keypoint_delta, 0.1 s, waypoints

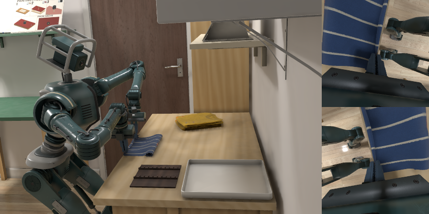R -199 569 1565, 5 96 26, 98 0 -18, 4. L -169 565 1743, -6 96 -26, -98 -1 18, 4. Base. Camera 591, -1 24 97, 100 6 0

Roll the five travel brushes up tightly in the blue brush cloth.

R498502500474501506526500497 L498502500475500505527500496 B500500500
